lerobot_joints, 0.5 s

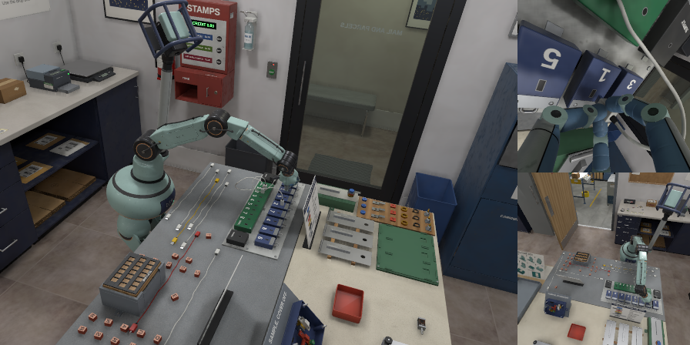R joints -5 49 61 37 64 -103, 629 194 953, 0 55 -84, 0 84 55, 4, tips 0 -4 141, 13 4 145, -12 2 144. Torso joints 274. Base. Camera 885 -1425 2023, -21 82 -53, 95 30 8
{"j1.pos": -5.0, "j2.pos": 48.8, "j3.pos": 61.4, "j4.pos": 36.8, "j5.pos": 63.7, "j6.pos": -102.5, "grip.pos": 3, "thumb_x.pos": 0.0, "thumb_y.pos": -4.4, "thumb_z.pos": 140.9, "index_x.pos": 12.9, "index_y.pos": 3.5, "index_z.pos": 144.7, "middle_x.pos": -12.5, "middle_y.pos": 2.2, "middle_z.pos": 143.6, "t1.pos": 274.3, "forward.pos": 0.0, "left.pos": 0.0, "turn_left.pos": 0.0}

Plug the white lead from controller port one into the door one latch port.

{"j1.pos": -4.9, "j2.pos": 50.6, "j3.pos": 60.0, "j4.pos": 36.4, "j5.pos": 64.1, "j6.pos": -102.2, "grip.pos": 7, "thumb_x.pos": 0.0, "thumb_y.pos": -1.2, "thumb_z.pos": 139.5, "index_x.pos": -19.1, "index_y.pos": -7.5, "index_z.pos": 119.7, "middle_x.pos": 18.5, "middle_y.pos": -1.8, "middle_z.pos": 122.6, "t1.pos": 274.3, "forward.pos": 0.1, "left.pos": 0.1, "turn_left.pos": 0.0}
